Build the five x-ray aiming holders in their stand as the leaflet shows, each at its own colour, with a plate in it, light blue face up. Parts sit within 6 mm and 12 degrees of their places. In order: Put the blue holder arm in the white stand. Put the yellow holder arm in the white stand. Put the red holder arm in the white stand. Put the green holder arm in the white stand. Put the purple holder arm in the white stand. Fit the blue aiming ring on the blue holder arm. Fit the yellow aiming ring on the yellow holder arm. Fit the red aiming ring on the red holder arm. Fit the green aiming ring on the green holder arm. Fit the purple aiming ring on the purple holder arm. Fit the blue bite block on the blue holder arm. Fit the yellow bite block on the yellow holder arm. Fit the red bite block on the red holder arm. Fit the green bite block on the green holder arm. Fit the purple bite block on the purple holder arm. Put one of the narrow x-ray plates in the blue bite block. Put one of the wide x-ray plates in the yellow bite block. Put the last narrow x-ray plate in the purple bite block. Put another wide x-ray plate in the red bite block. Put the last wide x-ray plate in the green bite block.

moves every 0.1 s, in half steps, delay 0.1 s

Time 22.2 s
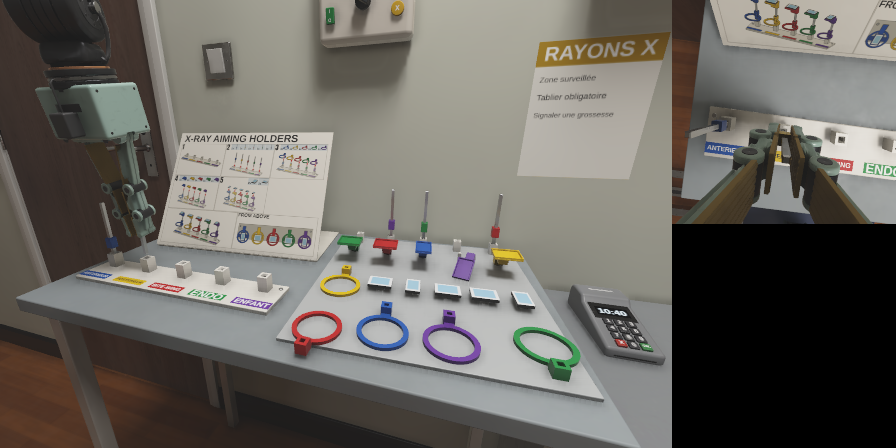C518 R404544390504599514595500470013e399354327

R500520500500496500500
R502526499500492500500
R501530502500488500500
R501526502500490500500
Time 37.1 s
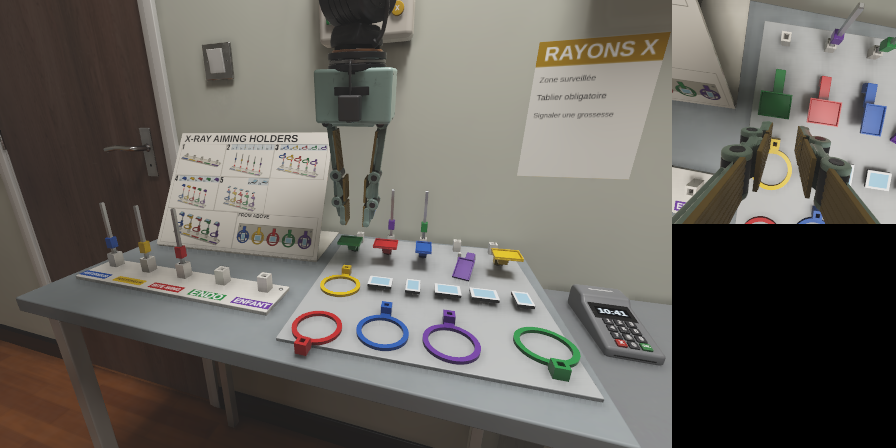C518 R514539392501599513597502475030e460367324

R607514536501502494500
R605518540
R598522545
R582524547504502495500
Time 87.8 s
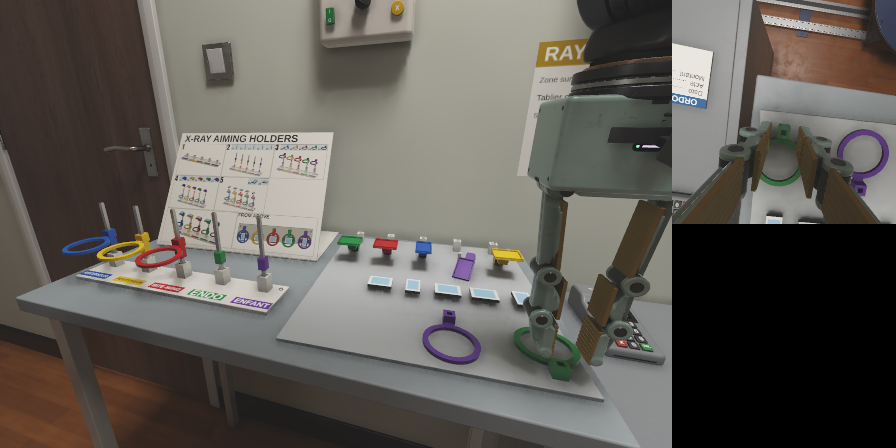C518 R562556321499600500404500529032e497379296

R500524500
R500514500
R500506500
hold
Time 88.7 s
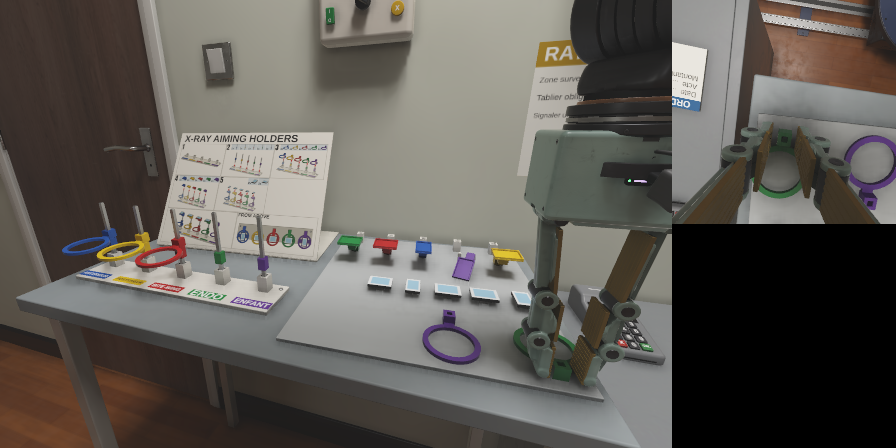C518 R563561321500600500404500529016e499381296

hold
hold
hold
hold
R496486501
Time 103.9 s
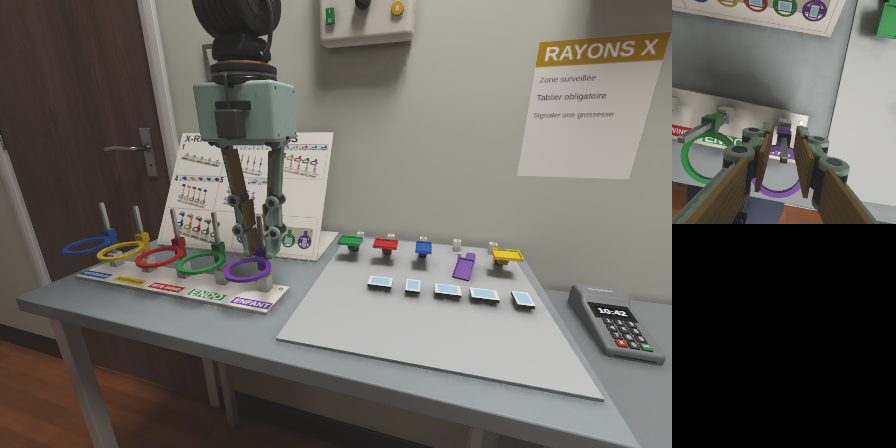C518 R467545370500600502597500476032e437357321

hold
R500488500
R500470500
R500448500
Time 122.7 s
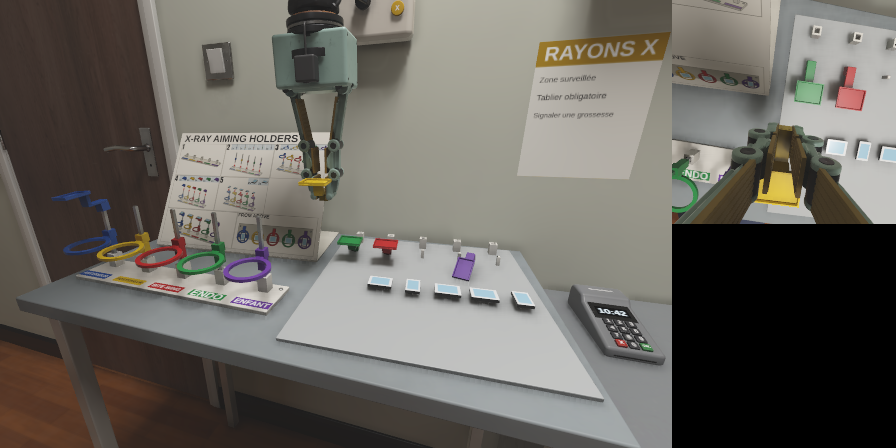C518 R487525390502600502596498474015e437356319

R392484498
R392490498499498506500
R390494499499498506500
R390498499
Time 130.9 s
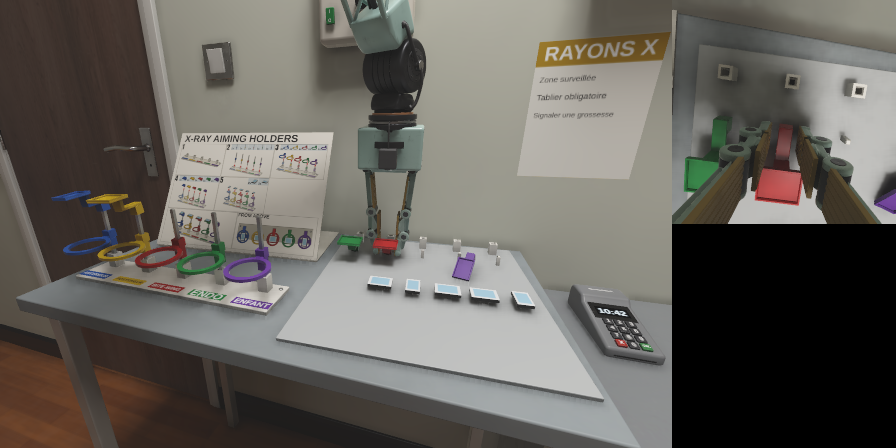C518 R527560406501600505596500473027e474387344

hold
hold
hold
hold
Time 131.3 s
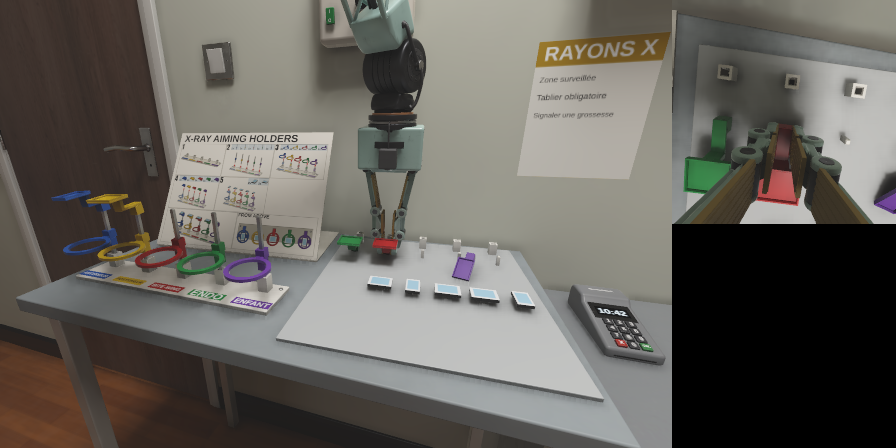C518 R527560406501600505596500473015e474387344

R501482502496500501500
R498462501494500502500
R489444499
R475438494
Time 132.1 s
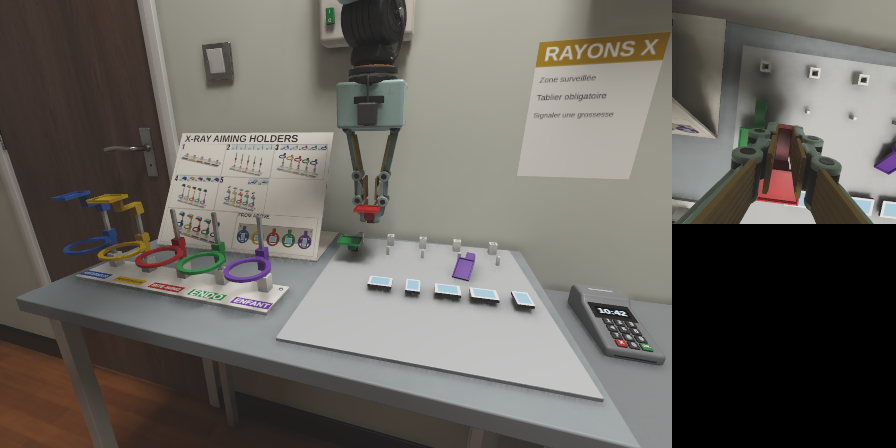C518 R512538403502600503596499473015e458371334

R406454477
R402458475
R399464474
R396466474498498504500
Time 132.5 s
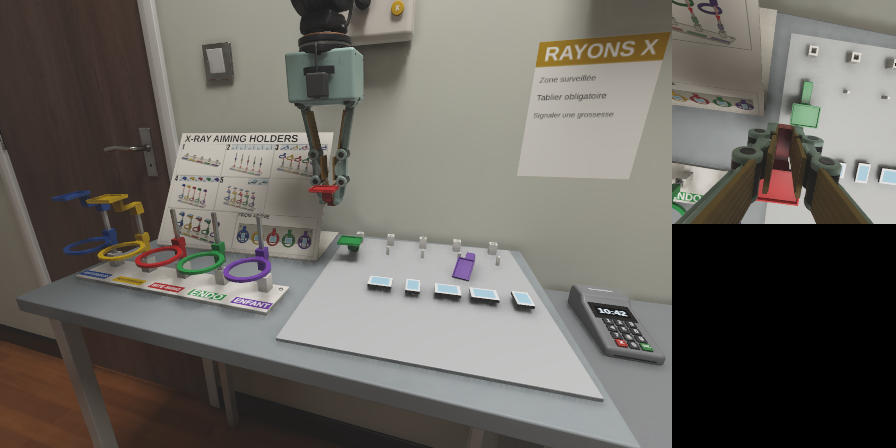C518 R488528397502600503596498474015e442361326

R396472474
R396478474
R395484475
R394486474
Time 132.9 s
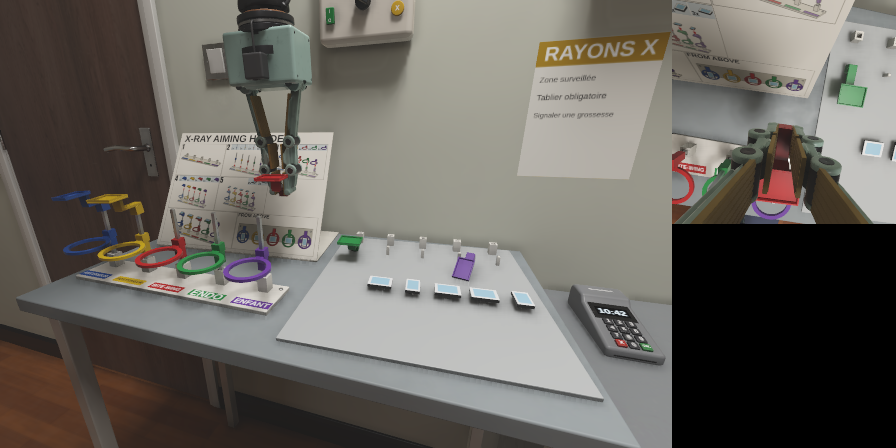C518 R465523392503600503597498474015e428353318

R395492473
R392498472498498507500
R394504474
R396508474
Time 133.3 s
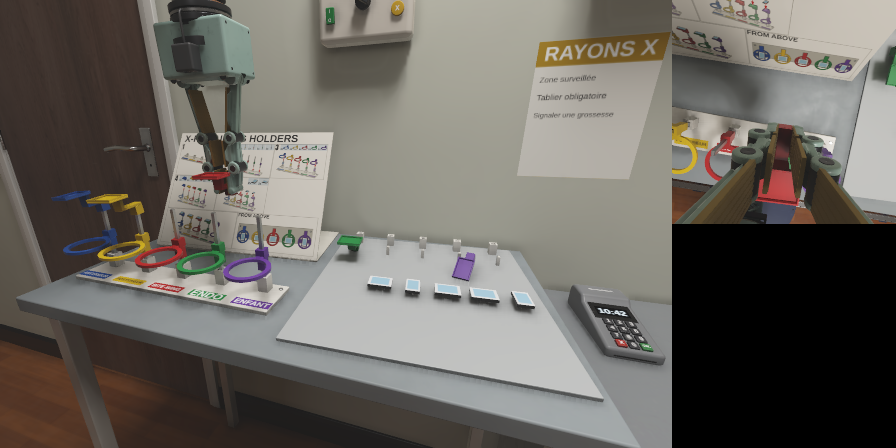C518 R444522387503600502597498475015e416349312

R407508478
R422508482
R443508486
R463506491
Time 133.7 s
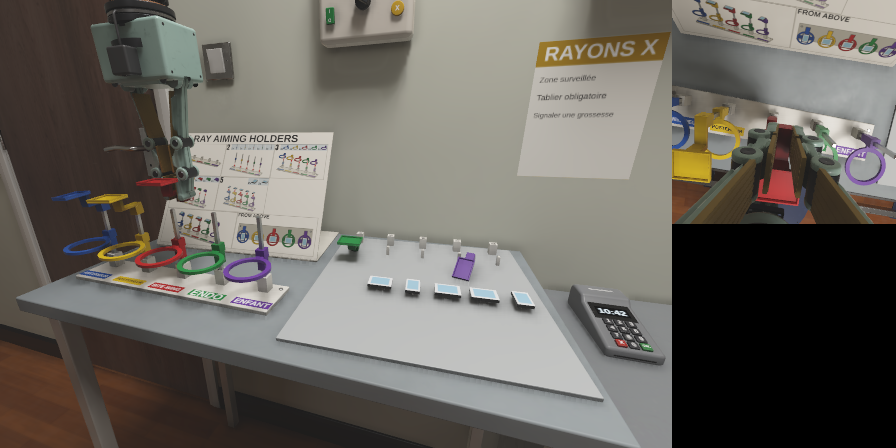C518 R426524382502600502597499475015e409347309

R484504495
hold
hold
R498500501
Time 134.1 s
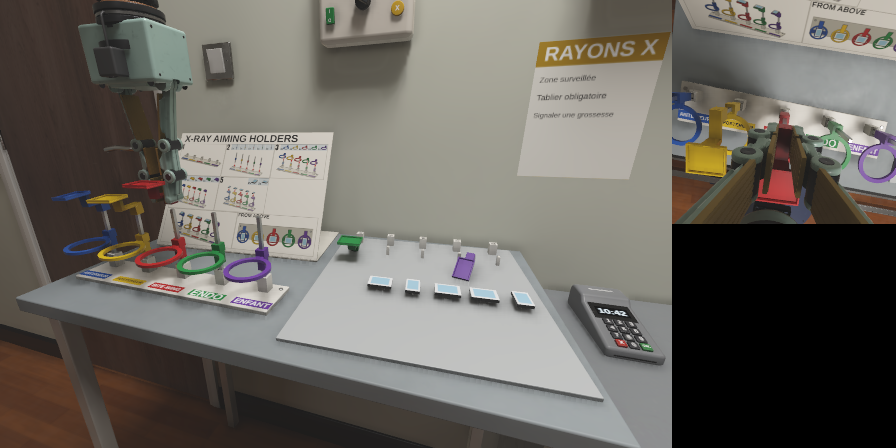C518 R425524382500600502597501475015e409347309

hold
R500508500502498499500
R500516500503498498500
R500518500504500499500
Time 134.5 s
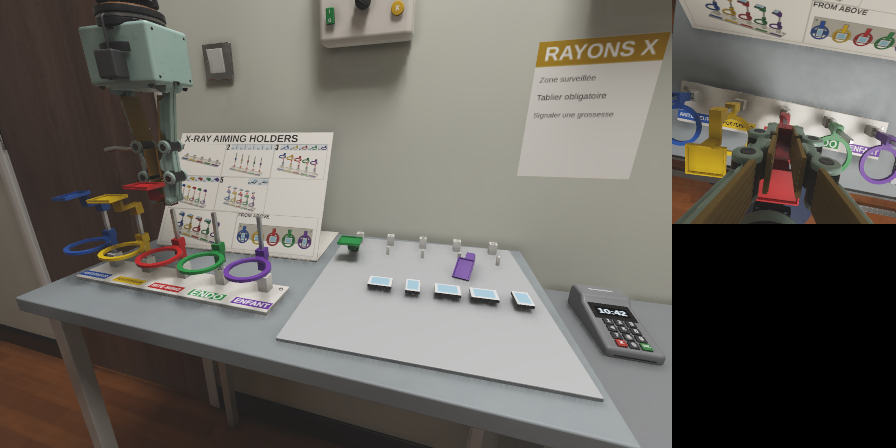C518 R425526382500600503597500476015e409348310

R500514500
R500514500502498499500
R498514501502494496500
R500512500502492493500
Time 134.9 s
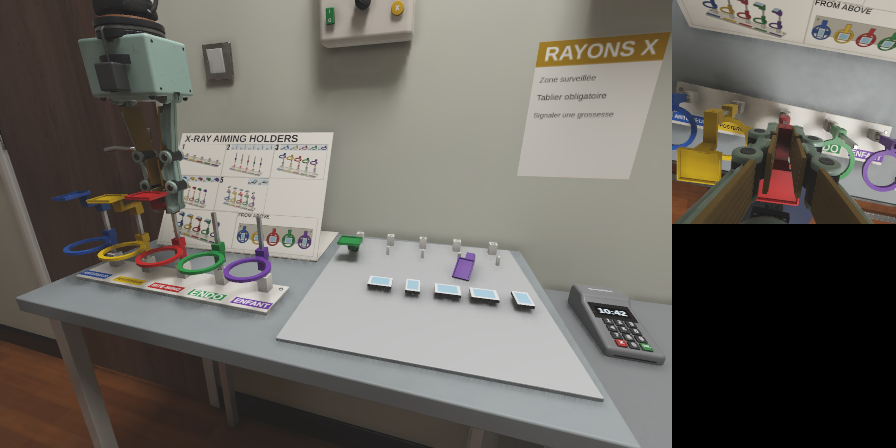C518 R425530382502600504598499478015e409348313

R499510498504492492500
R499508498504494489500
R499504498504498489500
R498502501502500493500
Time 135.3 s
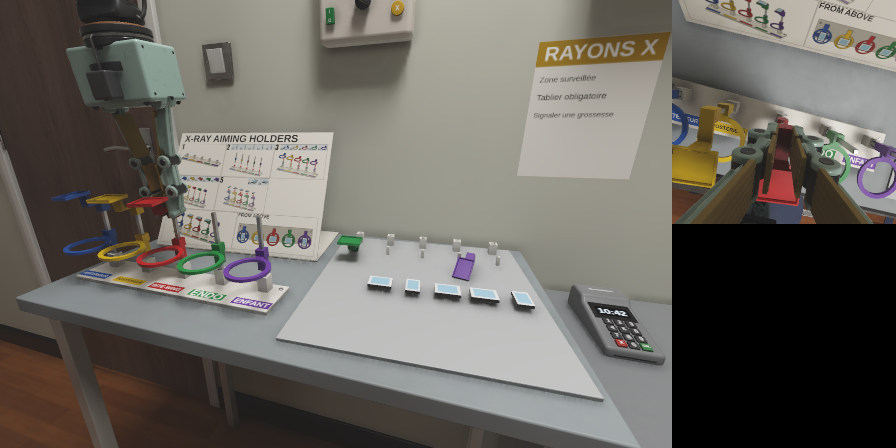C518 R425531382509599508598493482015e406348312

hold
hold
hold
R500502500502500499517
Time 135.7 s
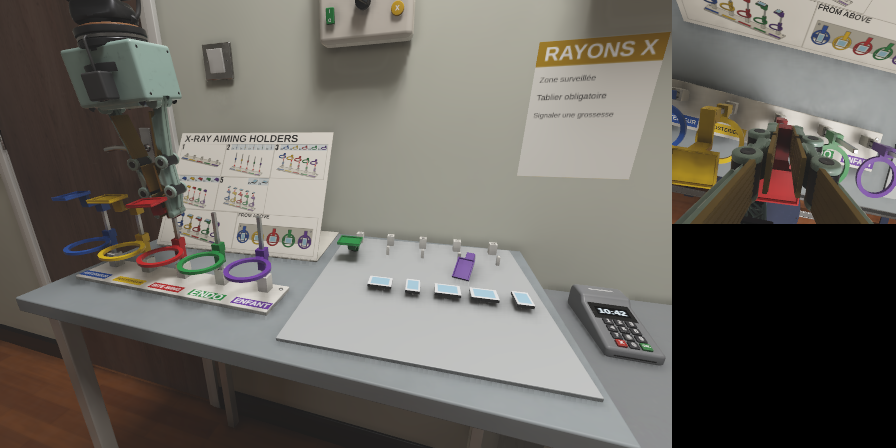C518 R424531382509599507598492482015e406348312

hold
hold
hold
hold
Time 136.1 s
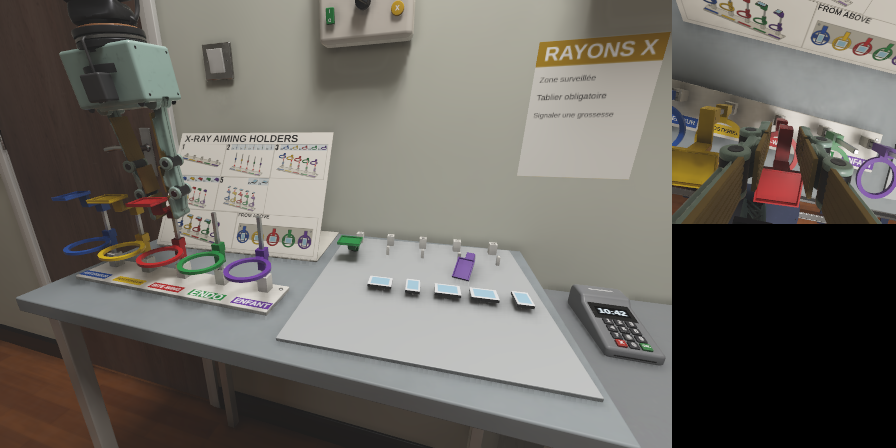C518 R424531382510599508598492482032e406348312

hold
R501480502
R504458502
R512432503498502501500
R526420510
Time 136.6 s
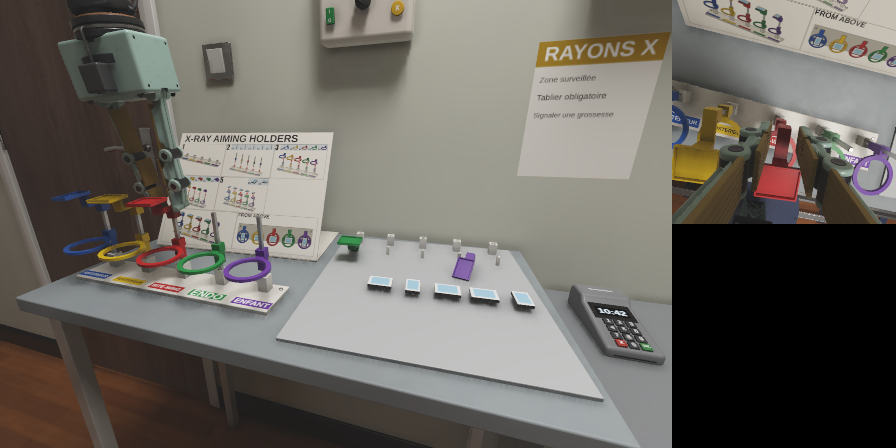C518 R425525382510599508598492482032e405345305

R549424518498502504500
R572440525
R590470531497504502500
R595494535498504501500
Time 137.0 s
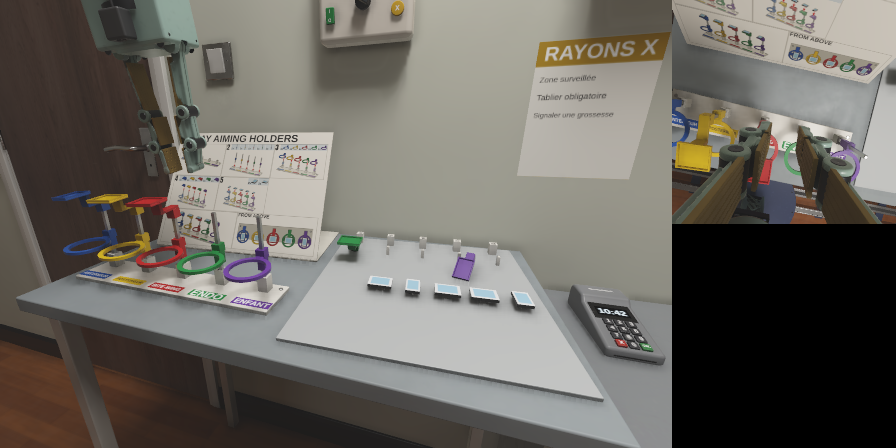C518 R440509387506600507598495480032e410344299

R599516537
R600524534499502498500
R600530534500504497500
R600532534500504497500
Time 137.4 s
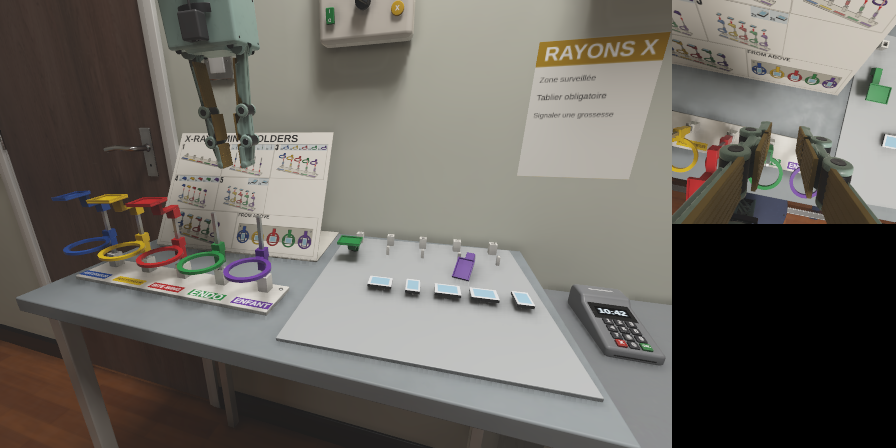C518 R459513394504600506598498478032e422349311

R599530532500502497500
R600532534500502497500
R597536534502504499500
R596538532
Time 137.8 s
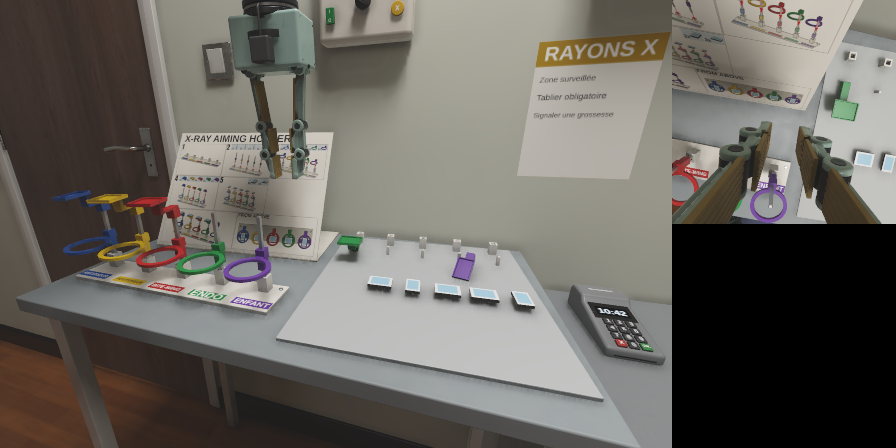C518 R480519401502600505597499477032e436357322

R593546532502502496500
R587556531502502496500
R576570527502504499500
R564578521
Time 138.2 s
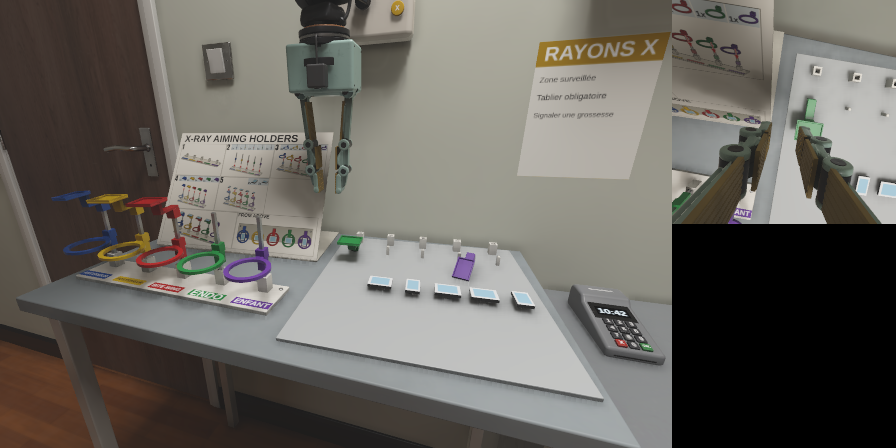C518 R500530408501600505597500475032e451368334

R545580516
R527574509502502496500
R512554503
R504536499
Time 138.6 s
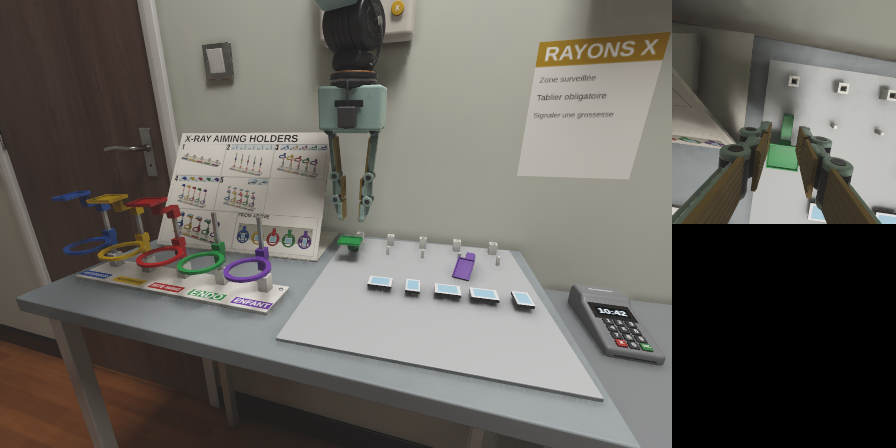C518 R509547411500600504596501473032e460377342

R499518498
R500508500502500499500
hold
hold
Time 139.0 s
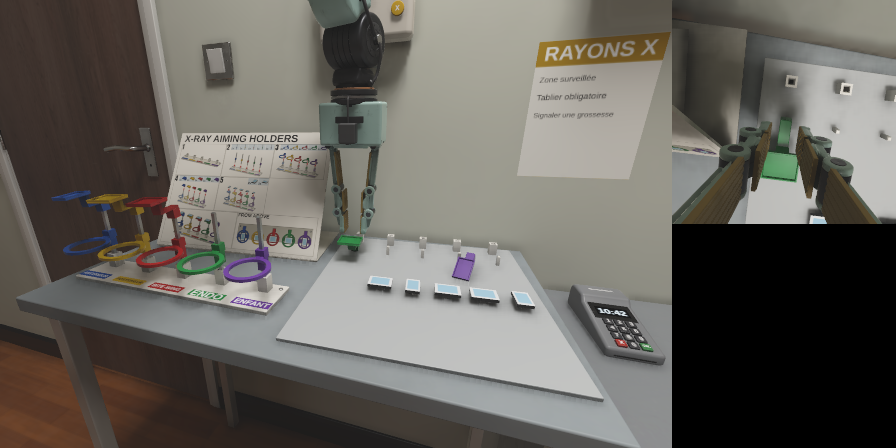C518 R509549411501600505596500473032e460378342

R500518503
R500536503
R501546502
R501540502
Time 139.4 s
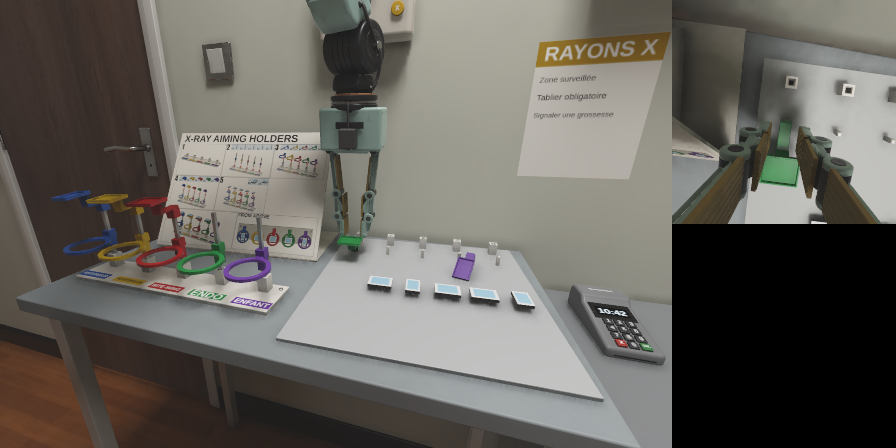C518 R509554411501600505596500473032e462381345

R501530502
R500520500
R500508500
hold
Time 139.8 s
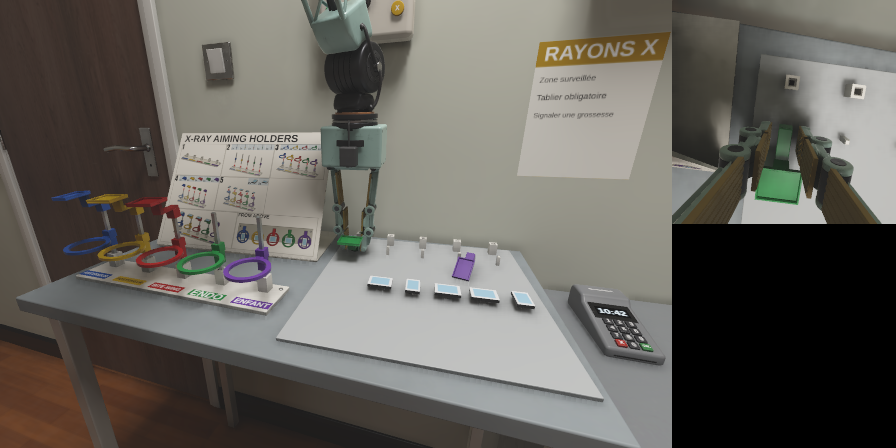C518 R509560412501600505596500473032e464384348

hold
R499500498500500500468
hold
R500500500
hold
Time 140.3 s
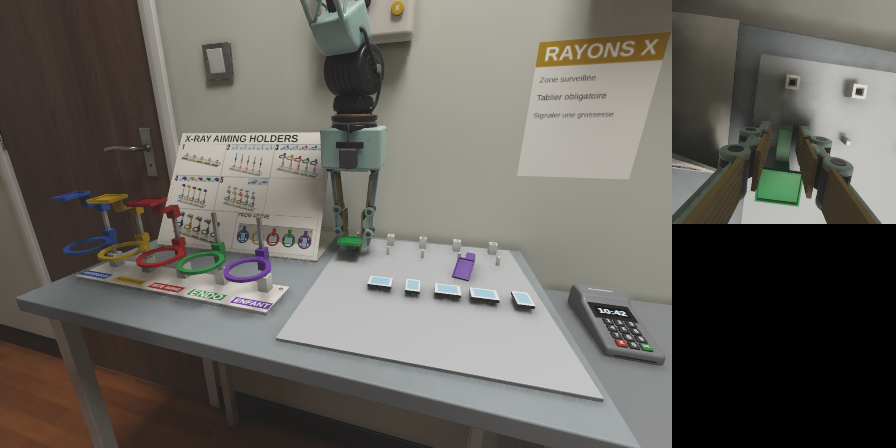C518 R509560412501600505596500473023e464384348

hold
hold
hold
hold
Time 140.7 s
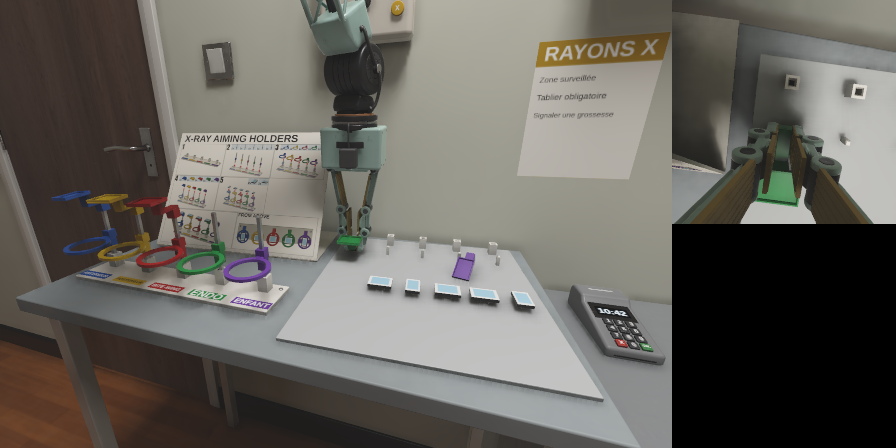C518 R509560412501600505596500473015e464384348

R500482500497500500500
R498464501494500502500
R493452498
R485452494
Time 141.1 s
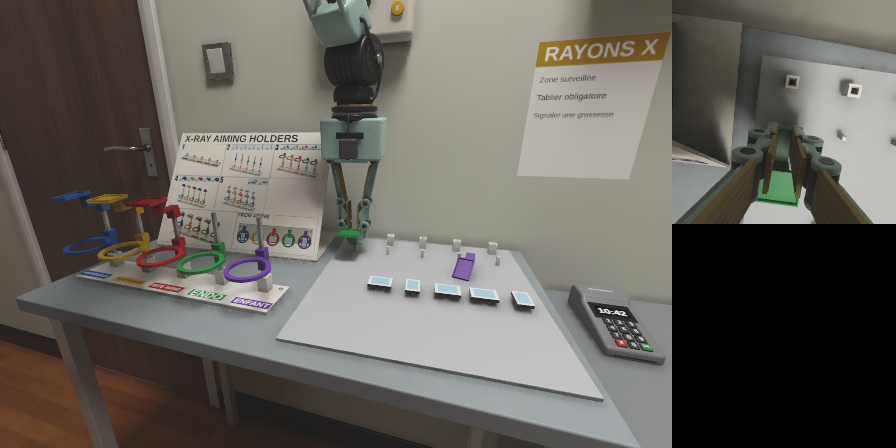C518 R508554411500600503596500473015e462381346

R468442482498500501500
R452434471
R438430462498498501500
R430434458
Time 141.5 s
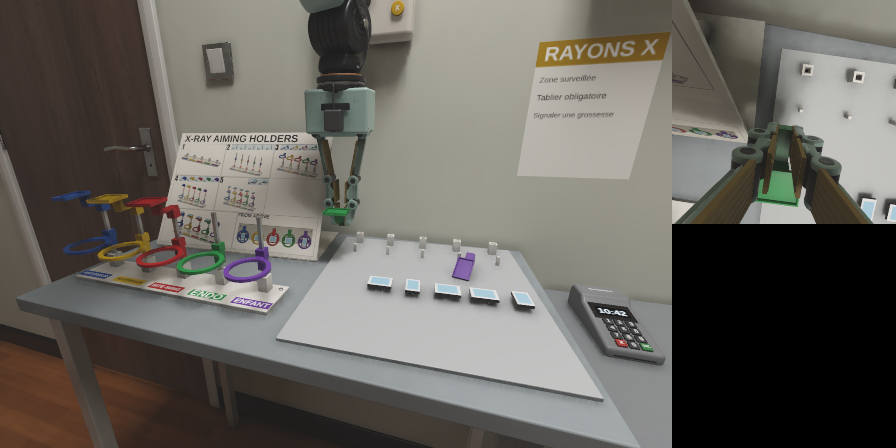C518 R498540406501600504596500473015e451370336

R426440456
R424446455495498504500
R420454453
R416462451
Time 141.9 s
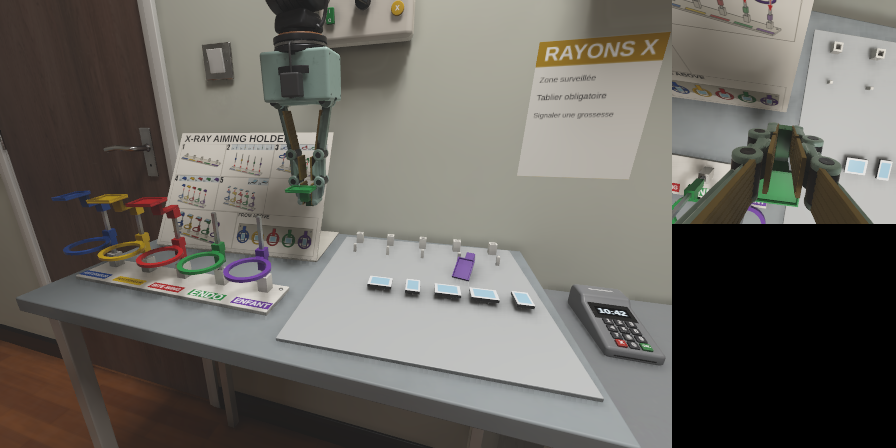C518 R481528396502600503597499475015e437358324

R412472449
R412480449
R411490447
R412498449496498505500
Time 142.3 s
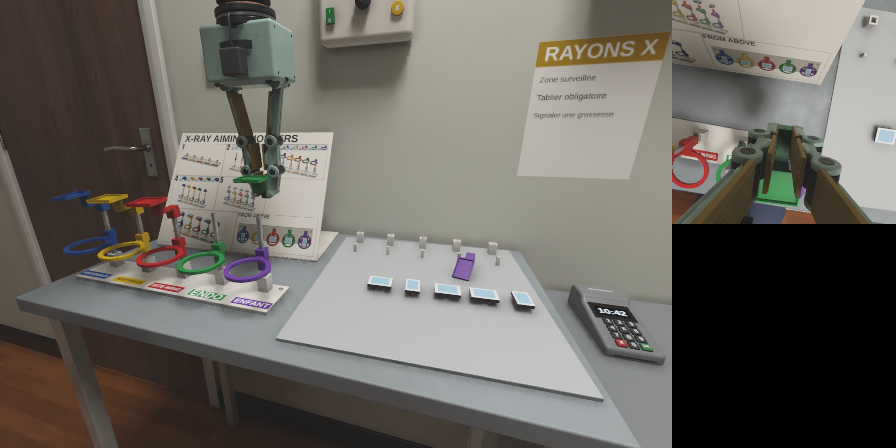C518 R462523385502600503597499474015e425350312

R422504454
R438506462
R456506473
R471506482
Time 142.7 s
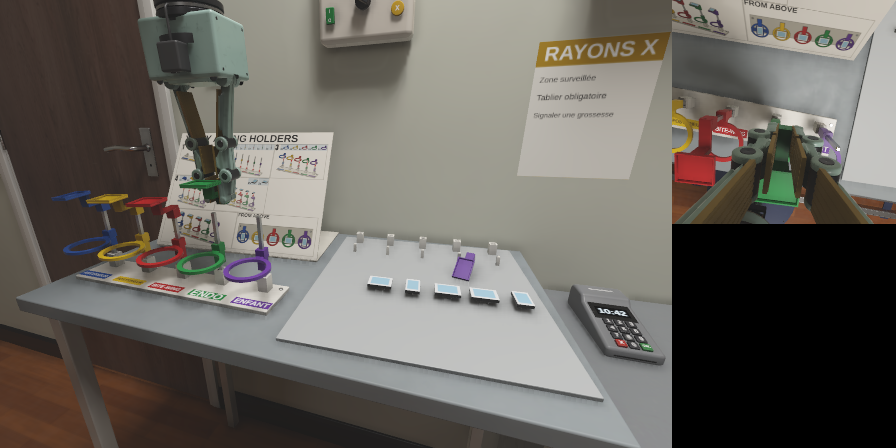C518 R448524376501600503597499475015e418347307

R485502491
R496502498498500501500
hold
hold
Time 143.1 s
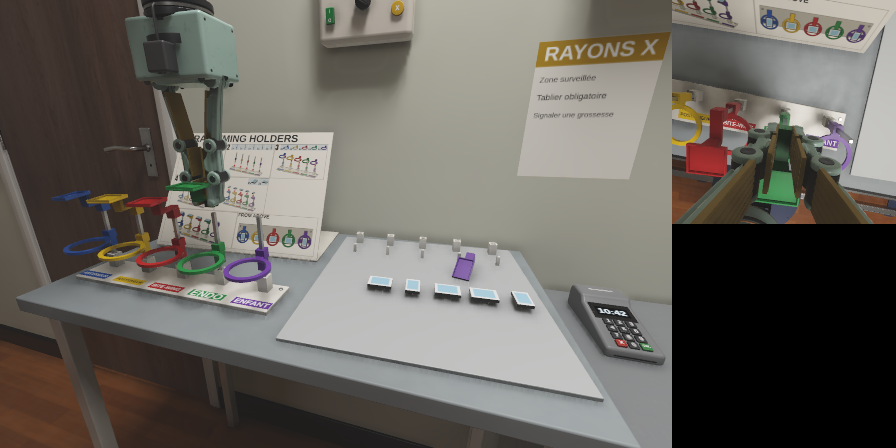C518 R446525375500600502597500475015e417347307

R500508500503500500500
R500514500504500499500
R503516500504500499500
R500514500
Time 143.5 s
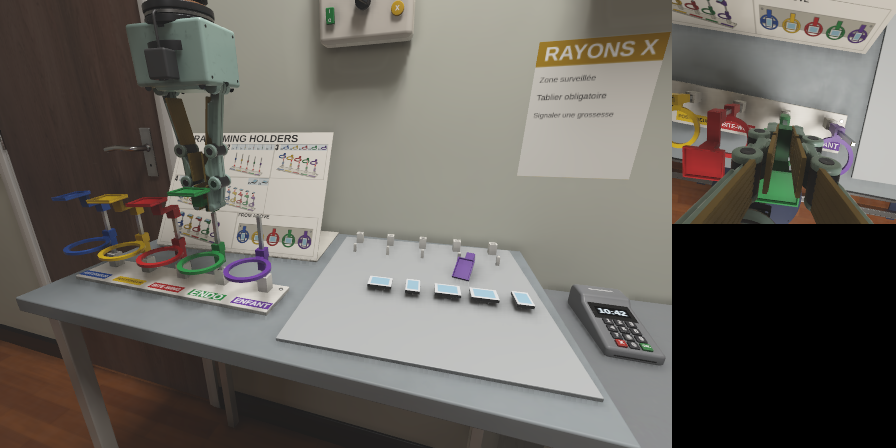C518 R446527375500600504597501475015e418348308

R500516500503496498500
R498516501502494496500
R500512500502492493500
R500510500503492490500
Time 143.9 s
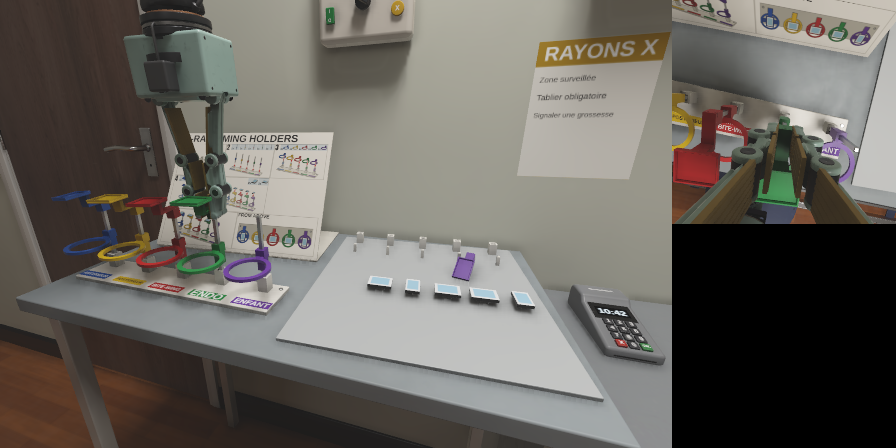C518 R446530376503600505598498480015e418348310

R499506498504494489500
R497504500504498489500
R497504500502500493500
hold
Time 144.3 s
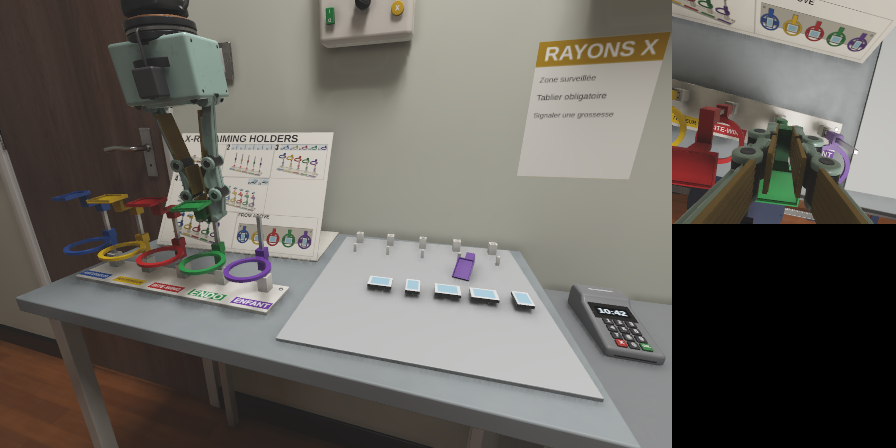C518 R446531375510599508598492482015e416348309

hold
R501502502500500500517
hold
hold
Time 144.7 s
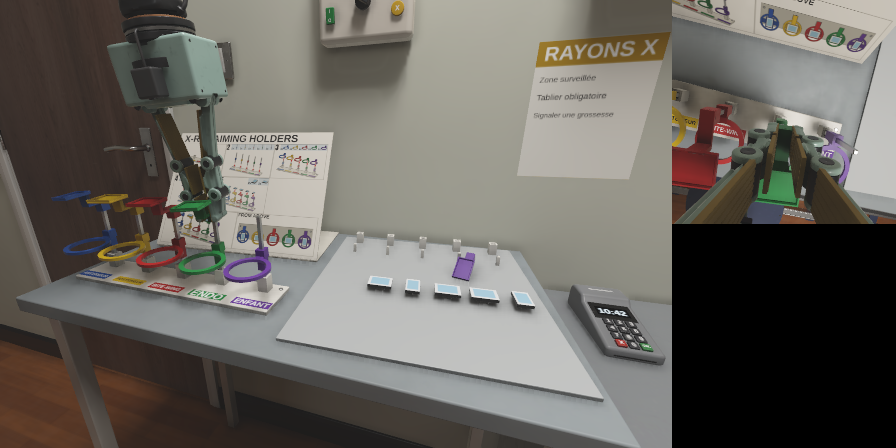C518 R446531376509599507598492482028e416348309

R500502500
hold
hold
hold
R500480500
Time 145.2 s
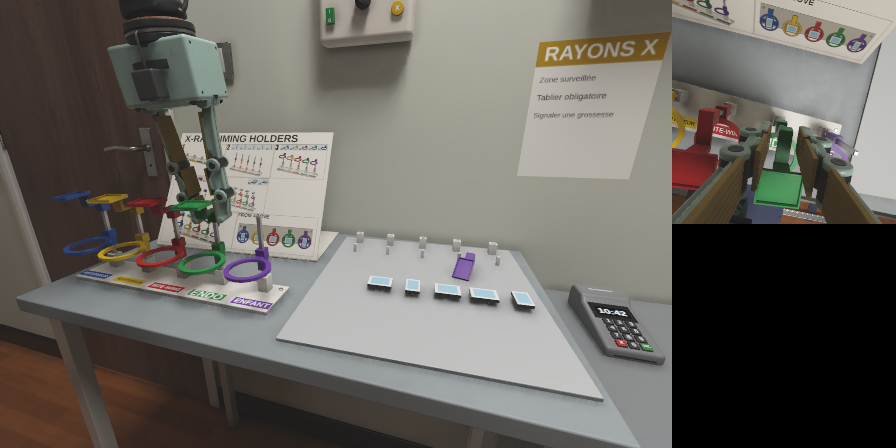C518 R446531376510599508598492482032e416348310

R500458500500500500514
R504440499
R514442502500502500500
R536464500502506499500
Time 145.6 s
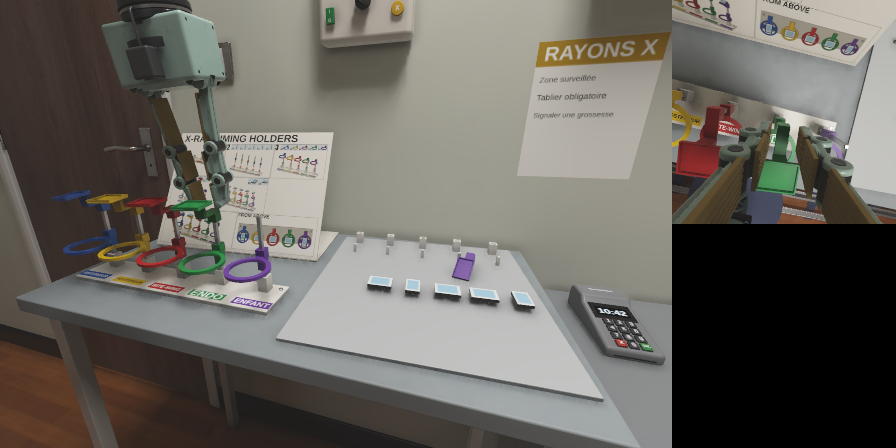C518 R447520375510599508598492481046e413344299

R561492503503508500500
R585516505503510500500
R598526505506510498500
R603530506508512497500
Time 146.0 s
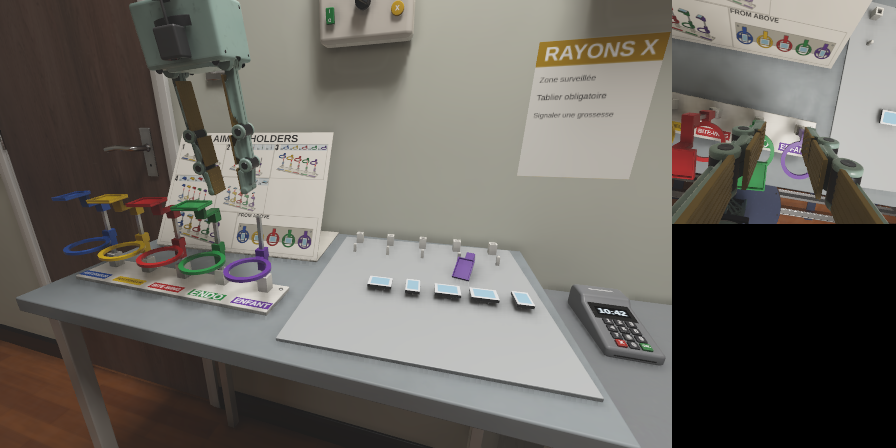C518 R464522376509599511597494475046e421346302

R606530503506514495500
R605532502506514495500
R605530505506512495500
R606530503506512495500
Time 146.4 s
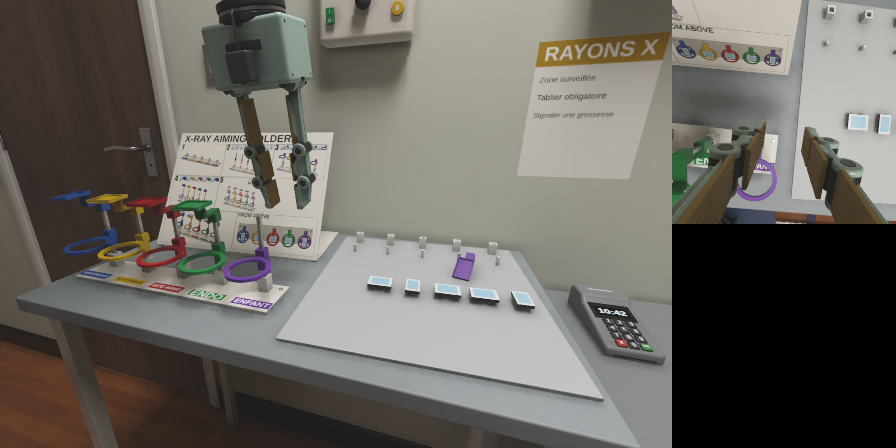C518 R484527377510599514594496466046e435351308

R606530503506514495500
R605532502506514495500
R605532505508512494500
R606530503508512494500
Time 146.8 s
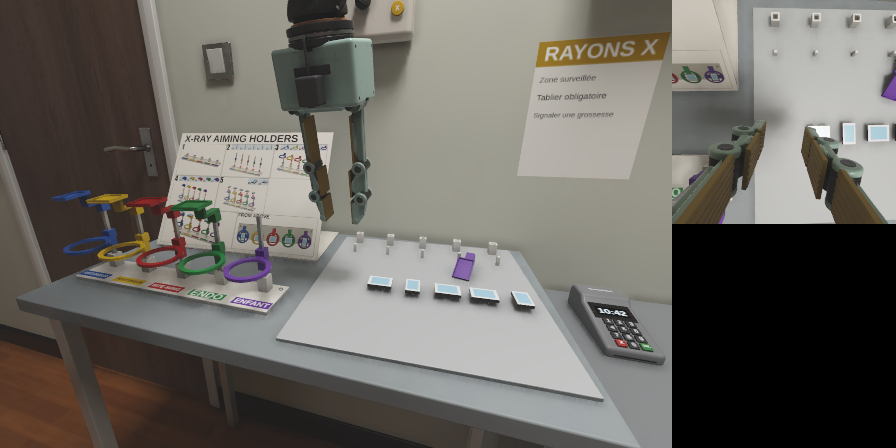C518 R507534378511598517590498457046e451358312

R605530502506512495500
R605532505506512495500
R605534505506512495500
R604534503506512495500
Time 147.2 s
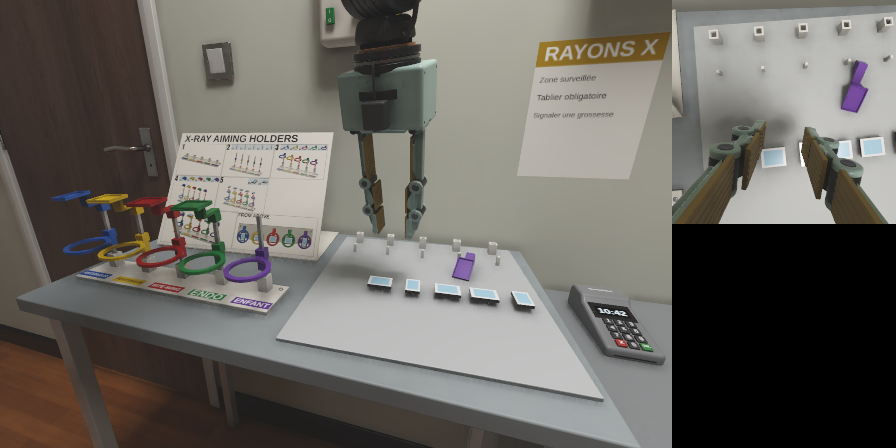C518 R533542379513597521586500449046e467366315

R602532504506510495500
R589530504505506496500
R574526504505504496500
R554520504504504495500
